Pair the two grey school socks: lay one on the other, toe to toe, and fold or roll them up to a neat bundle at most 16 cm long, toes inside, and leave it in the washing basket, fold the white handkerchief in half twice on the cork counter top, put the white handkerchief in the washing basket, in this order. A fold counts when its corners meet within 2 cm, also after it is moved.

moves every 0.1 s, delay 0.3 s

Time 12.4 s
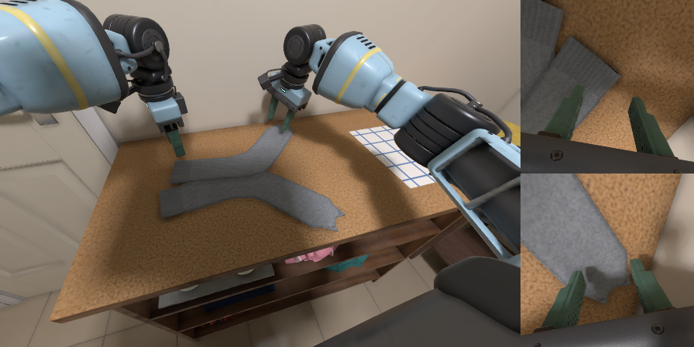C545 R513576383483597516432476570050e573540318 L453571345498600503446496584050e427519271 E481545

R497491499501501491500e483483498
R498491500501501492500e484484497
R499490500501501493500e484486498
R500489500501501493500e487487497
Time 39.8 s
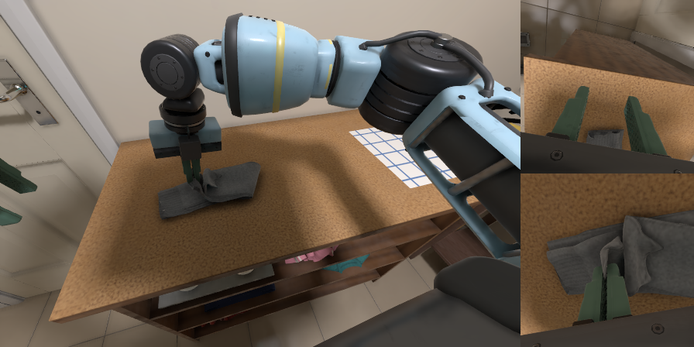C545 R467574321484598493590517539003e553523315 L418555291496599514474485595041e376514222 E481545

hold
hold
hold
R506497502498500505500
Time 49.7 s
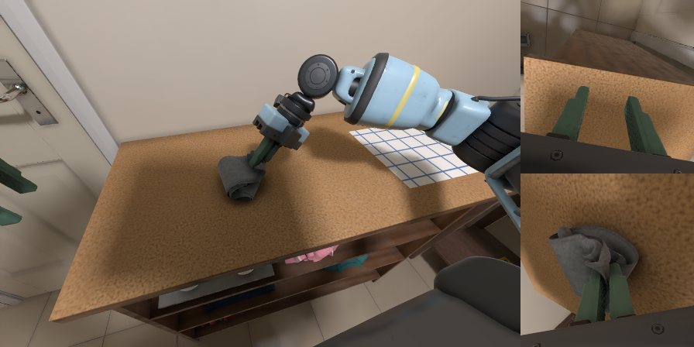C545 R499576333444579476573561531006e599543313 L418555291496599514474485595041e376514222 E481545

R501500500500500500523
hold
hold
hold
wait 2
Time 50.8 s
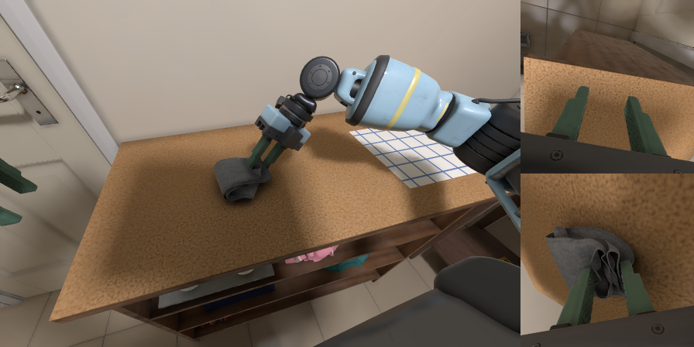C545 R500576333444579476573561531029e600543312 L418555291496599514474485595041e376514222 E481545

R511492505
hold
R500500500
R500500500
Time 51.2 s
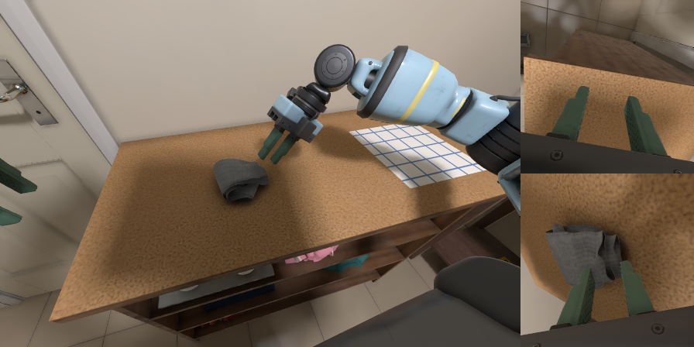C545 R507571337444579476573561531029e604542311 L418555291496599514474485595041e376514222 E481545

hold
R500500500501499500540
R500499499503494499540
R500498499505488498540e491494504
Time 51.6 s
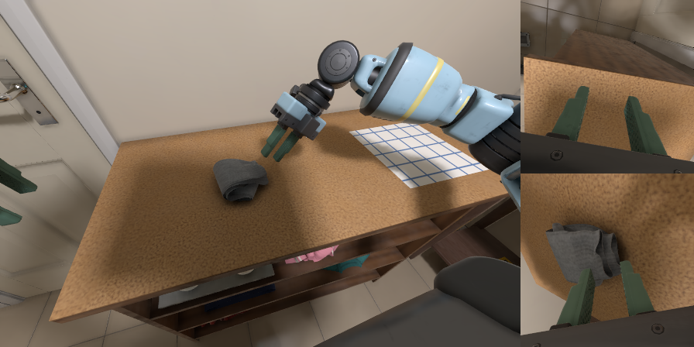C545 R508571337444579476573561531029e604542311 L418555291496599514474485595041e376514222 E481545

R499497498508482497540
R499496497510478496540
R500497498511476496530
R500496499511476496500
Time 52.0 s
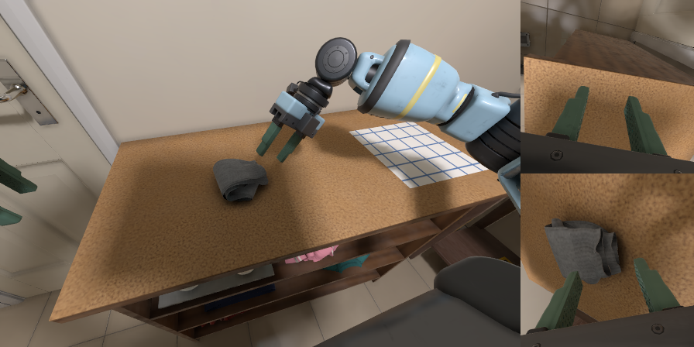C545 R508571336447581474570558540065e602541311 L418555291496599514474485595041e376514222 E481545

R500496499510476495500
R500497498510476495500e482489505
R499497498511476496500
R499497499511476496500
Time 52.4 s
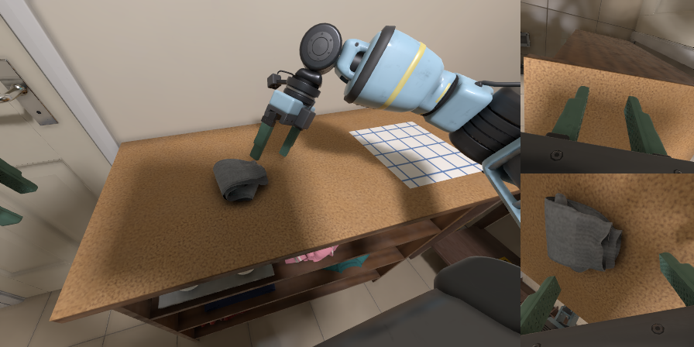C545 R507569335464589472551544574109e593537315 L418555291496599514474485596041e376514222 E481545

R499497500510477496500
R499497500510477496500
R499498500511476496500e490491501
R498498500511476496500
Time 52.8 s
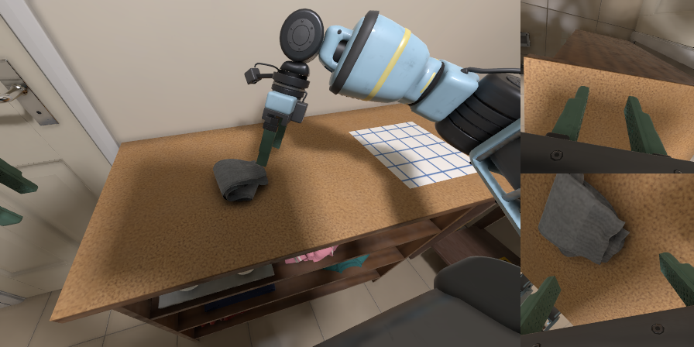C545 R507568335480595477522527594109e586534316 L418555292496599514474485595041e376514222 E481545

R498497500511477496500
R496498499510477495500
R489497497509480496500
R481496493507484497500
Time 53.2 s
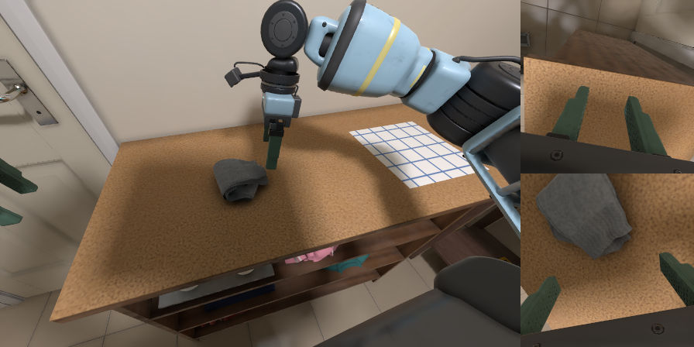C545 R507567335492599488487511599109e582530317 L418555291496599514474485595041e376514222 E481545

R476499490504491498500e478494501
R476502490e480495500
R485502494
hold
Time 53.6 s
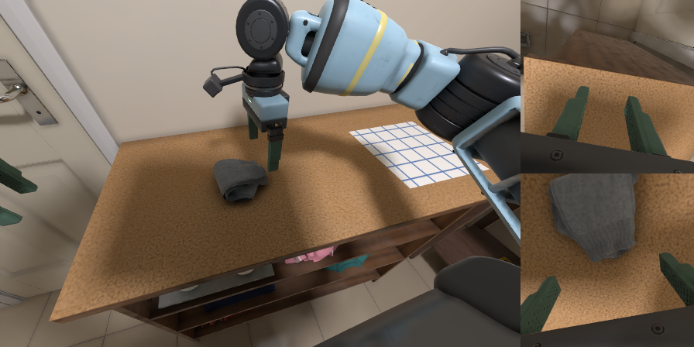C545 R501565333500600500461500592109e574528317 L418555292496599514474485595041e376514222 E481545

hold
hold
R498510498
R497521496
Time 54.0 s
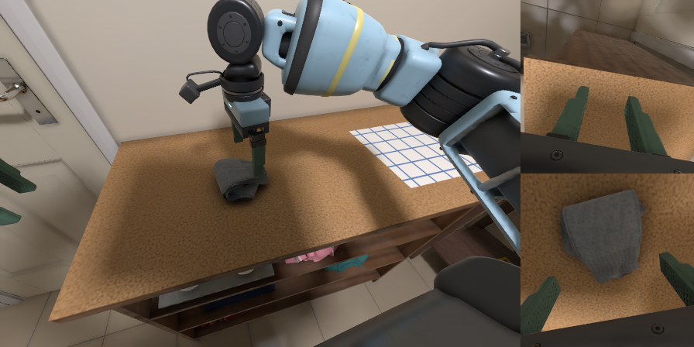C545 R495566330500600500460500592109e571527317 L418555291496599514474485595041e376514222 E481545

R497531495
R498535496
R498530498
R499522500
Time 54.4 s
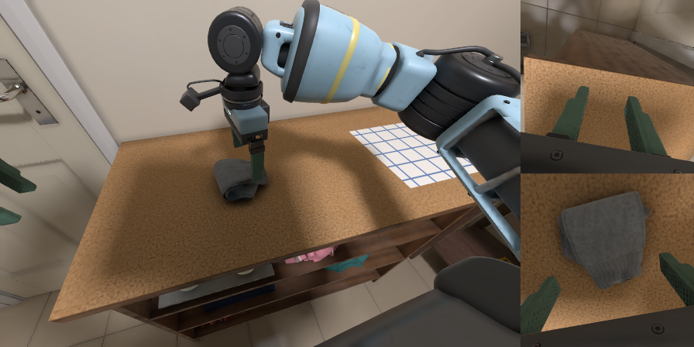C545 R495572329500600500460500592109e571531318 L418555291496599514474485595041e376514222 E481545

R500511500
R500503500
hold
hold
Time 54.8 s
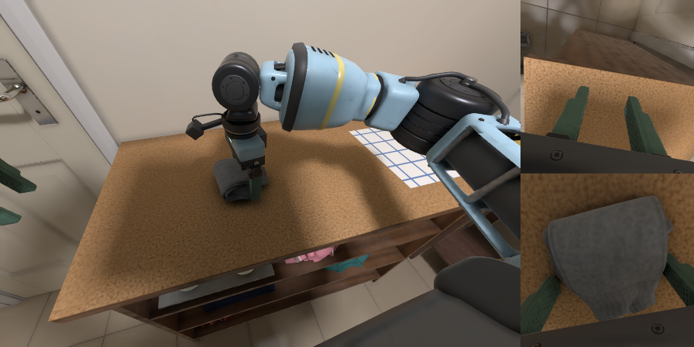C545 R494584328500600500460500592109e571537318 L418555291496599514474485595041e376514222 E481545

R500500500500500500460
R500500500500500500460e500497500
R500500500500500500460e500497500
R500500500500500500490e500499500
R500500500500500500490e500499500
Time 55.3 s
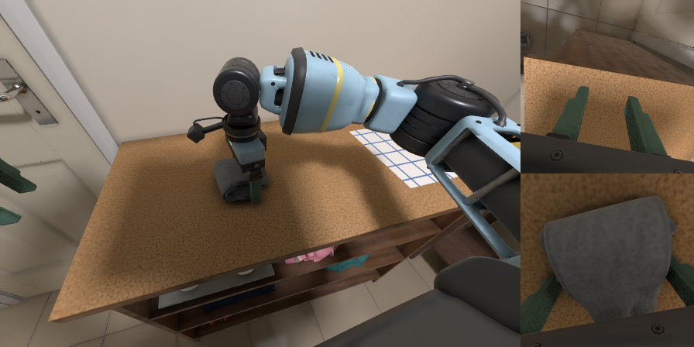C545 R494584328500600500460500592097e571536318 L418555291496599514474485595041e376514222 E481545

R500500500500500500490
R500500500500500500490
R501500500500500500490
R501500500500500500490
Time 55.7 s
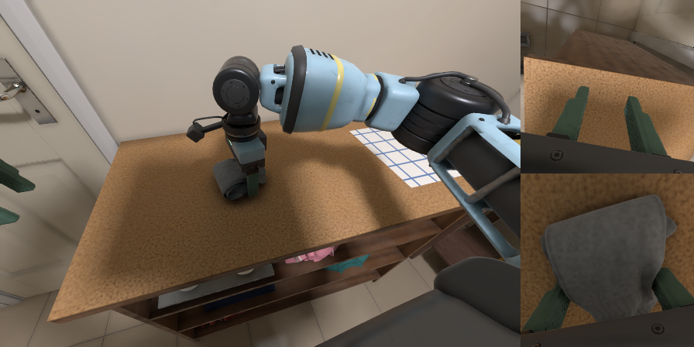C545 R494583328500600500460500592065e571535318 L418554291496599514474485595041e376514222 E481545

R500500500500500500490
R500500500500500500490
R500500500500500500490
R500500500500500500490
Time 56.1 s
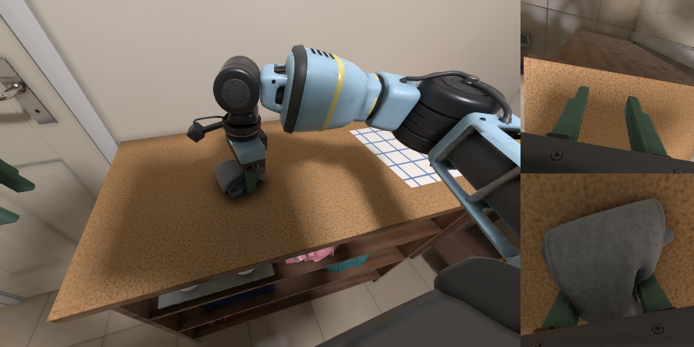C545 R494583328500600500460500592046e571535318 L418554291496599514474485595041e376514222 E481545

R500500501500500500490
R500501501500500500490
R500501500500500500490
R500501500500500500490
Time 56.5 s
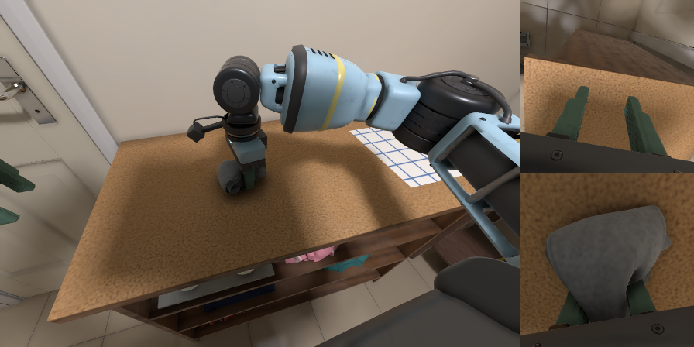C545 R494583328500600500460500592027e571535318 L418554291496599514474485595041e376514222 E481545

R500500500500500500490
R500501500500500500491
R500501500500500500492
R500501500500500500492
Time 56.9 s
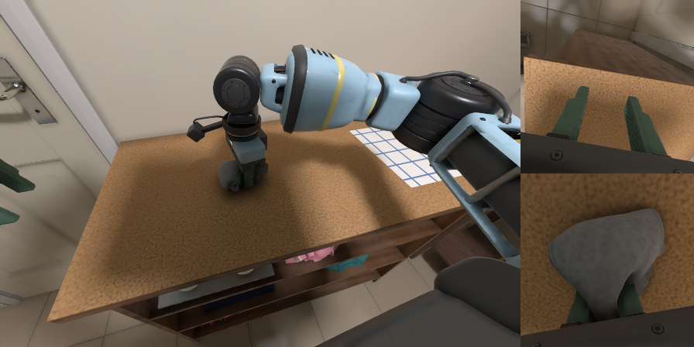C545 R494583328500600500460500592016e571535318 L418554291496599514474485595041e376514222 E481545

R500500500500500500492
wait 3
R500489501
R500477500
R501465497
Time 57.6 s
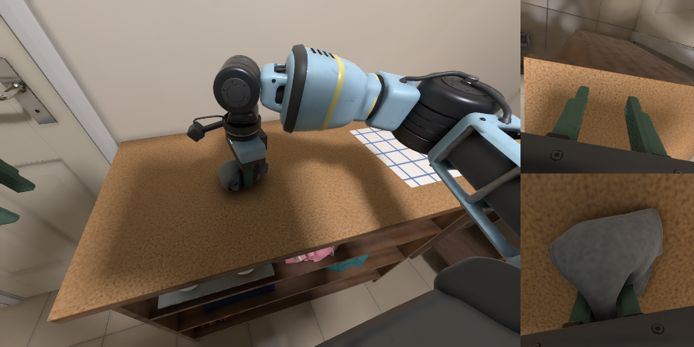C545 R494583328500600499460501592015e571535318 L418554291496599514474485595041e376514222 E481545

R503459493
R507460485e504476496
R511465477501500500500e511476495
R513469471e515473493
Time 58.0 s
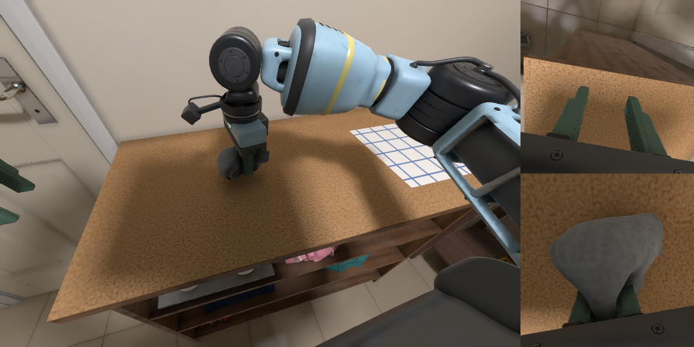C545 R495569327500600499460500592015e571529317 L418554291496599514474485595041e376514222 E481545

R514474469e515477493
R512479474e512483494
R509486481
R505493490
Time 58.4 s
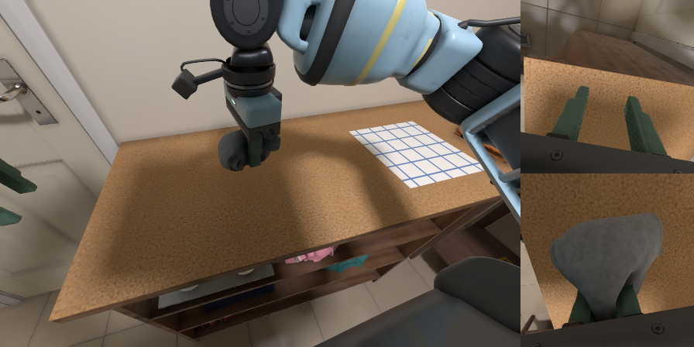C545 R500556315499600501460499592015e576519315 L418555291496599514474485595041e376514222 E481545

hold
hold
hold
hold
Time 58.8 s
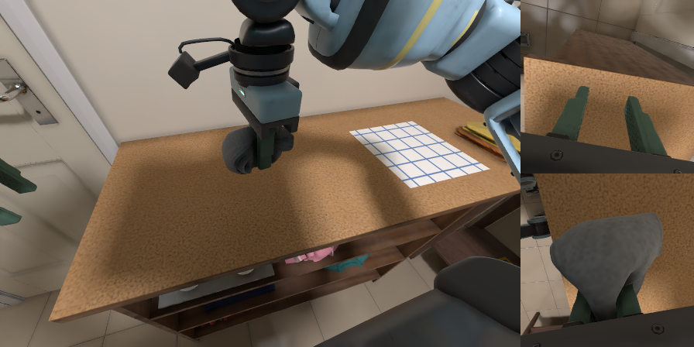C545 R503552310500600500460500592015e578516314 L418555291496599514474485595041e376514222 E481545

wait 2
B499498500
B498497500
B498496499
B498494499
B497493499
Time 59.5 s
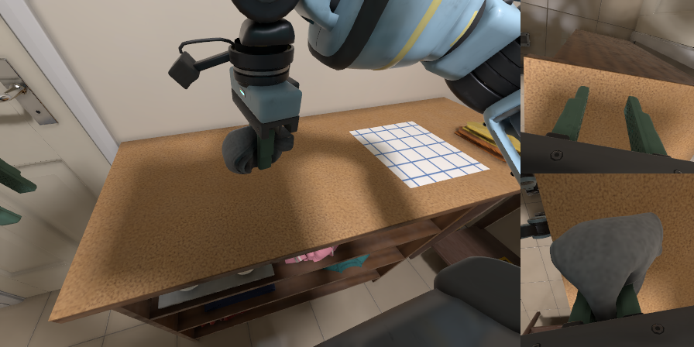C545 R503552310500600500460500592015e579516314 L418555291496599514474485596041e376514222 E481545

B496493500
B496493499
B496492499
B496491499
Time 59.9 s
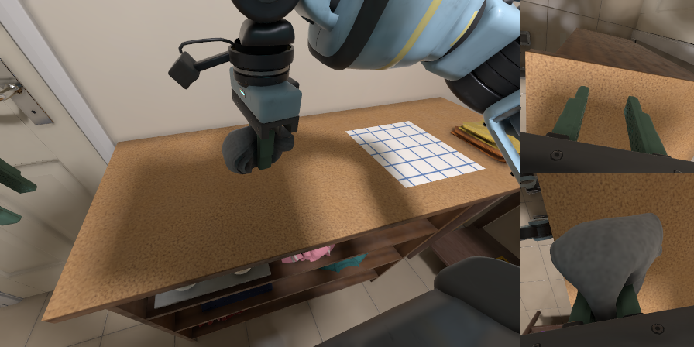C545 R503552310500600500460500592015e579516314 L418555291496599514474485596041e376514221 E481545

B495490499
B495491499
B495491500
B496491500
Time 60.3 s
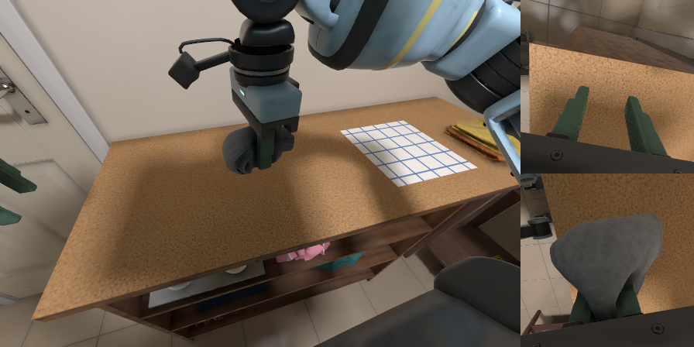C545 R503552310500600500460500592015e579516314 L418555291496599514474485596041e377514222 E481545

B496491499
B496492499
B496493499
B497494499
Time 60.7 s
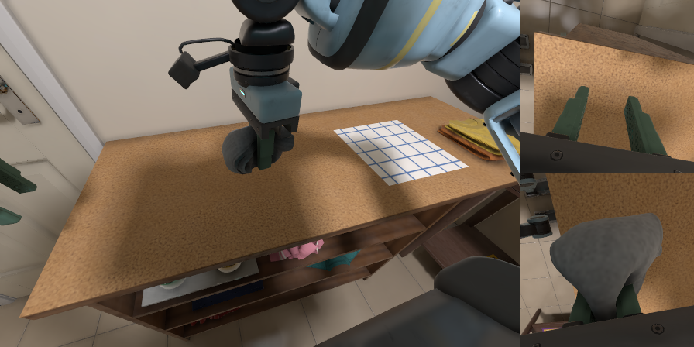C545 R503552310500600500460500592015e579516314 L418555291496599514474485595041e376514222 E481545

B498495499
B498496500
B498497500
hold
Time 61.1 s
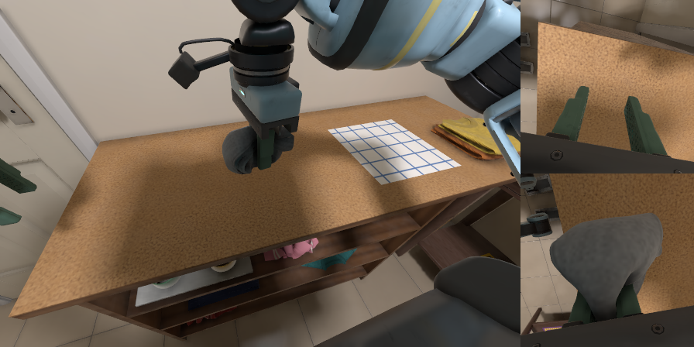C545 R503552310500600500460500592015e578516314 L418555291496599515474485595041e376514222 E481545

hold
B500499500
B499498500
B498497500
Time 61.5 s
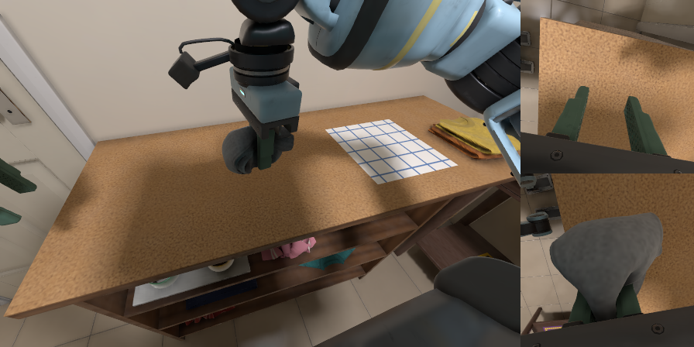C545 R503552310500600500460500592015e578516314 L418555291496599515474485595041e376514222 E481545

B498495499
B498494499
R500500501 B497494500
B496493500
